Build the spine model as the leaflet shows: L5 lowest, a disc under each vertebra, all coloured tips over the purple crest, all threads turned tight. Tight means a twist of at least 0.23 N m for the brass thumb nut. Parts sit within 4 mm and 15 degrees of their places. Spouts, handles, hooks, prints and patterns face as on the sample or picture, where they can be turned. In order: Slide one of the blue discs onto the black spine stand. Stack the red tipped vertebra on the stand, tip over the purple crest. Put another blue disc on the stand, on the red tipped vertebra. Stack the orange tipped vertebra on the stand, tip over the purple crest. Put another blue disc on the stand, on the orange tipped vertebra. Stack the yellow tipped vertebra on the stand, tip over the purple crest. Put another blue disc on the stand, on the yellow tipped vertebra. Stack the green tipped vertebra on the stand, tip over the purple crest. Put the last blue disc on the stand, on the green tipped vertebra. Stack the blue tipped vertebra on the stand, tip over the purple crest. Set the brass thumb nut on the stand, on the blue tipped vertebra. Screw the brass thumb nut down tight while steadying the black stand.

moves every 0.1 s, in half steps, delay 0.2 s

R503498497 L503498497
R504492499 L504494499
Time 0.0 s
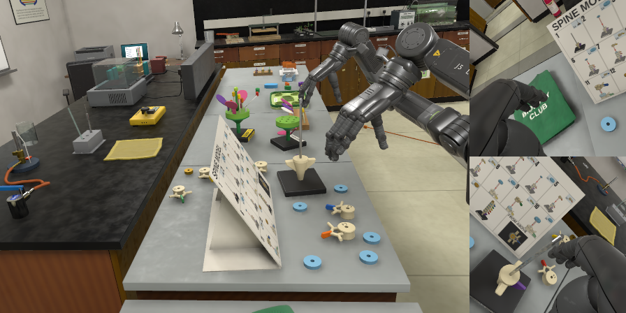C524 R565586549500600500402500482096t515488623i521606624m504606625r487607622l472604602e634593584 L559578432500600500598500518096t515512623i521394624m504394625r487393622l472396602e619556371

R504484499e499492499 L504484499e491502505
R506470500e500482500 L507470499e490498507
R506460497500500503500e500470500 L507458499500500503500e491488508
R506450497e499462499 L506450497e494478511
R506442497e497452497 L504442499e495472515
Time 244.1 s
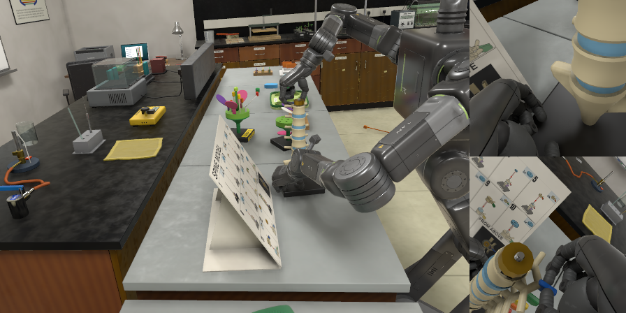C524 R543591556500600500401500487000t517536606i519554609m506543569r490540561l479540555e599531632 L538653531529587541582500443015t518474607i517432608m506457574r490460566l479461559e561593423

R508498500500508500500
Rm500500497r500501497l500501498 Lt498501501
hold
hold
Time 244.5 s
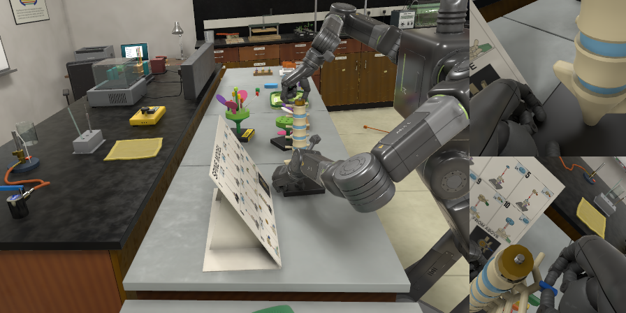C524 R544591557500600499400499493000t517536606i519554609m506543566r490541558l479540553e598530632 L538653532529587541582500443015t518474607i517432607m506457574r490460566l479461559e561593423

Rm500501498r499501499l500501499 L503510497
R504498499501502499500 L503514497
R506498497 Lt498501501
R506498497500504500500r500502499
R506498497
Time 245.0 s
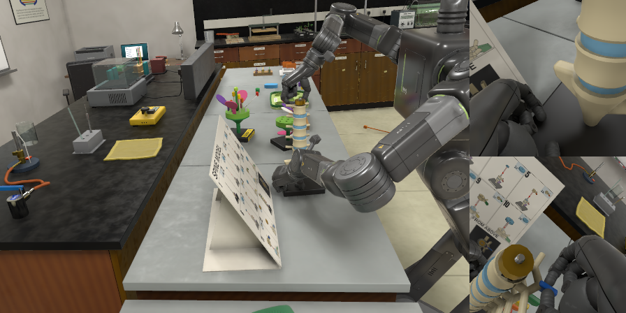C524 R544591557500600500400500494000t517536606i519554609m506544563r490542557l478542551e598530631 L538653532528586541582500443015t518474606i517432607m506457574r490460566l479461559e561593423

R507498499500504500500
Lt497501501
R506498497501502499500 Li499500501
hold
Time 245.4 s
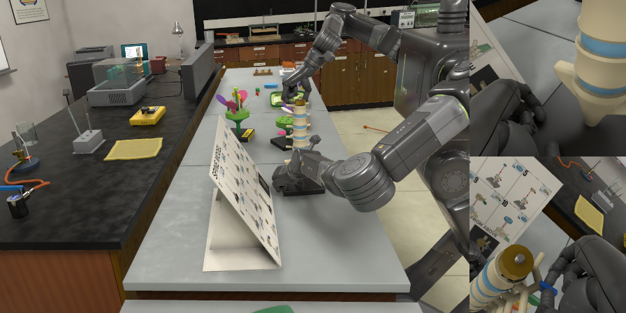C524 R544591557499600500400499496000t517536606i519554609m506544563r490543556l478542551e598530631 L538653532529586541582500443015t518474606i517432607m506457574r490460566l479461559e561593423

Lt497500502
hold
hold
Rt501505498i501493496 Lt496507503i498493501
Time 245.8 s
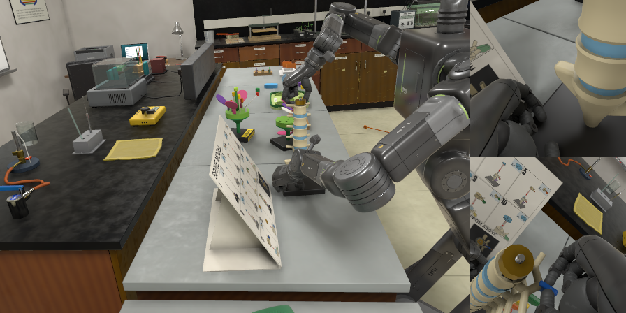C524 R545591557500600500400500497000t517536606i519554609m506544563r490543556l478542551e598530631 L538653532529586541582500443015t517474606i517432608m506457574r490460566l479461559e561593423

Rt499500500i500499500 Lt496509503i498491500
Rt500499500i500501500 Lt496511503i498490501
Rt500498500i500502500 Lt495510501i498492500
Rt501498500i500503500 Lt495510501
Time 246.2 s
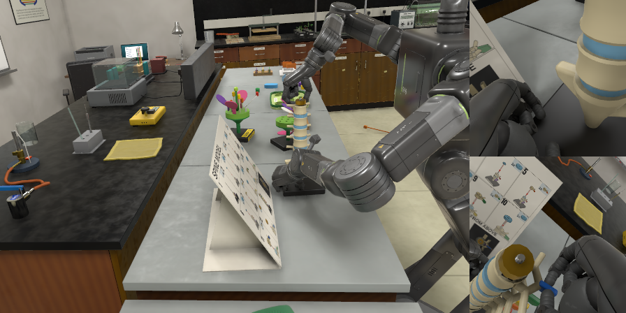C524 R545591557500600500400500497000t516535606i519555609m506544563r490543556l478542551e598530631 L537653532528587541582500443020t518476607i516426607m506457574r490460566l479461559e561593423

Rt500497500 Lt495510501i499496501
Rt500492501i499510499m500499504r500498503l500499501 Lt498503500i500502500m500500499
Rt499488501i498514499m500499506r500499503l501497503 Lt499497499i501507499m500500497r500500497l500500498
Rt498485501i498517499m500500506r500498506l501498505 Lt499493498i501510498
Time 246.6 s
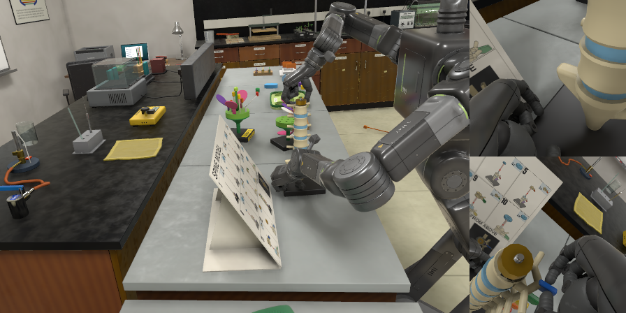C524 R545591557500600500400500497006t517531606i518560609m506544564r490543557l478541552e598530631 L537653532528587541582500443024t517479607i516423607m506457574r490460566l479461559e561593423

Rt497485508i497516505m500500506r500499504l500499503 Lm500500497r500500497l500500497
Rt498490505m500500505l500500502 Lm500500497r500500497
Rt500495502i499505503m500500504r500500502l500500502 Lt498499500i500500501m500500497r500500497l501499498
Rr500500502 Lt498502501i500498501m500500497r500500497l501499498
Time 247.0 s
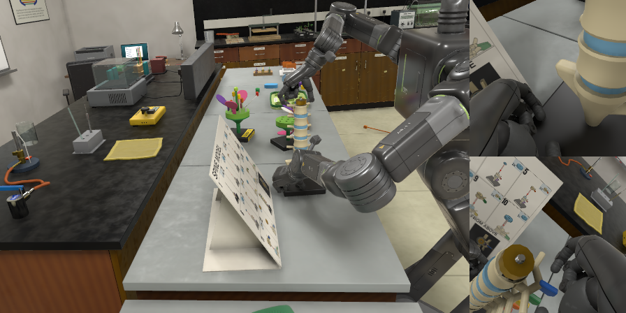C524 R545591557500600500400500497034t514513613i515581612m506543572r490541562l478539556e598530631 L538654532529587541582500443015t519474605i518432605m506457570r490460562l479461556e561593423

R497498500r500500502l501500502 Li499497502m500500497r500500497l500499498
Rr500500502l501500502 L500510497t498503502i499496502r500499498
R499496499 Lt498504502i499495502r499498500
R501486499l500500501 L500504494m500500501r499499502l500501501
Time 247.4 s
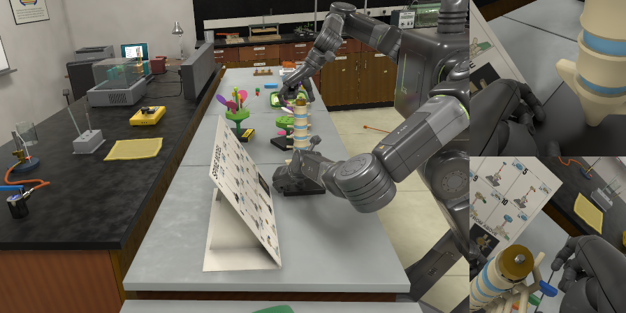C524 R545591557500600500400500497036t515512612i515582613m506544574r490541564l479539558e598530631 L538654532528587541582500443016t519475604i518432605m506456567r490460559l479459554e561593423

R500470500r500499501e510482499 L496492490i499495502m500500503l500501502
R493454507500492500500 L488476476t497504501r500500503l500501502
R480444519500476500500 L475460458m500500503l501500502
R472446529500458500500 L474448440t499502500i500498500m500500505r500501505l501501504e492440450
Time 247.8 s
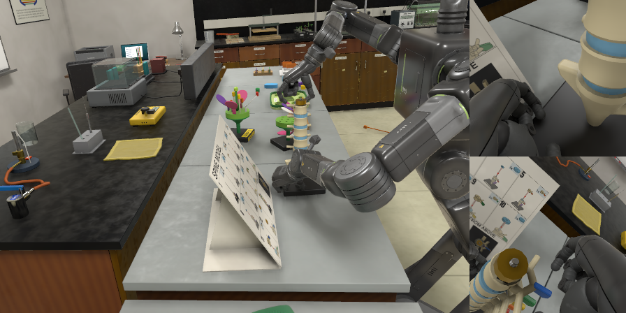C524 R543584558500600500400500493036t515512612i515582613m506544574r490540566l479539559e600527631 L536651529529587541582500443022t517479606i517427607m506457569r490459562l478460556e561591421

R468458533500446500500 L486438429m500500505r500501503
R468468533500440500500 L501432428r500500502l500500502
R466476531500438500500 L514434433r500500501l500500501
R466476531501440501500 L516446447
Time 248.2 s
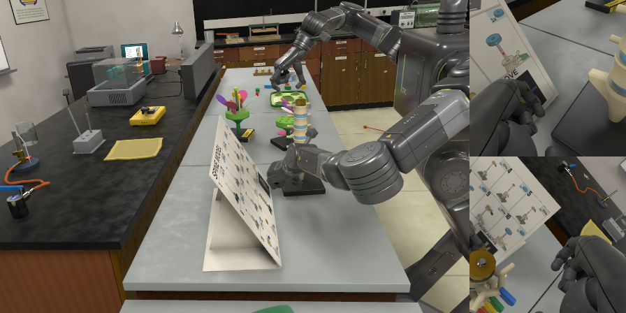C524 R537577564501600500408501462036t515512612i515582613m506544574r490540566l479539559e608531636 L533640517528587541582500443024t516480606i517426607m506457574r490460565l479461559e561580409

R465476533501440501500e492508500 L513462461
R468476530500446503500e483502494 L509476478
R472480526499458501500
R484486518500474500500
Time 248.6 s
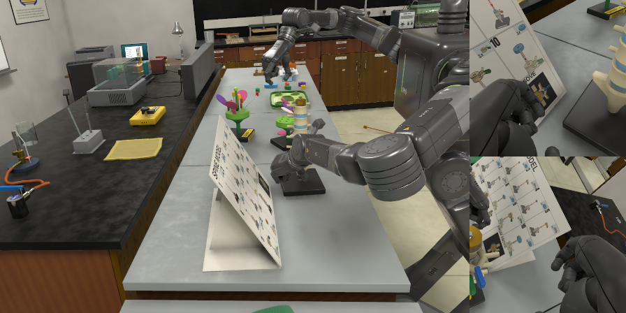C524 R530572571500600500430500428036t515512612i515582613m506544574r490540566l479539559e606533636 L536632508528587541582500443024t516480606i517425607m506457574r490460566l479461560e565573401

R494492508
L501498499
hold
hold
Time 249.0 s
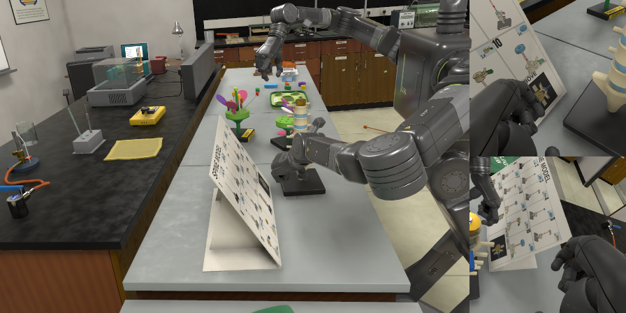C524 R527571573500600500439500421036t515512612i515582613m506544574r490540566l479539559e604534635 L536632508529587541582500443024t516480606i517425607m506457574r490460566l479461560e565573401

hold
hold
hold
hold
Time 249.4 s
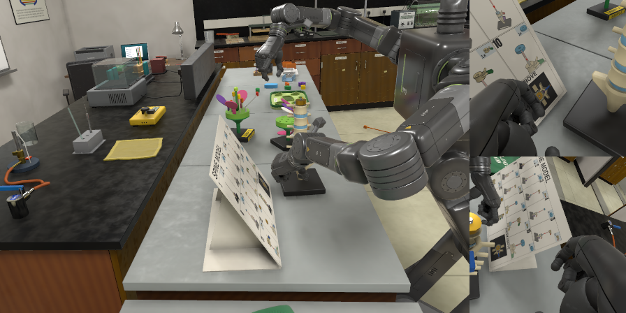C524 R527571573500600500439500421036t515512612i515582613m506544574r490540566l479539559e604534635 L536632508529587541582500443024t516480606i517425607m506457574r490460566l479461560e565573401

hold
hold
hold
hold
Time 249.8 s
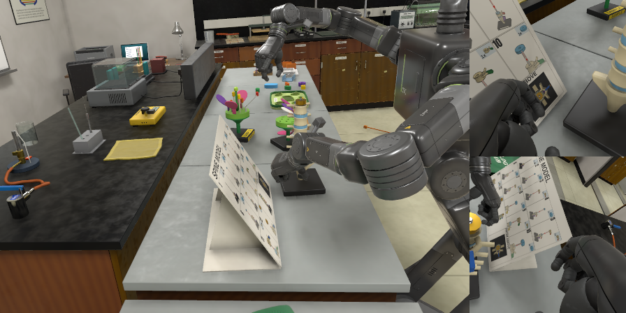C524 R528571573500600500439500421036t515512612i515582613m506544574r490540566l479539559e604534635 L536632508529587541582500443024t516480606i517425607m506457574r490460566l479461560e565573401

hold
hold
hold
hold
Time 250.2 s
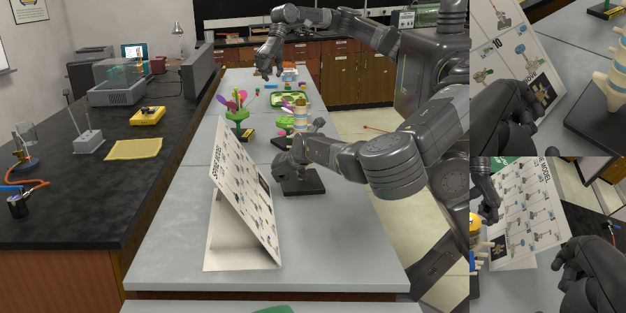C524 R528571573500600500439500421036t515512612i515582613m506544574r490540566l479539559e604534635 L536632508529587541582500443024t516480606i517425607m506457574r490460566l479461560e565573401

done
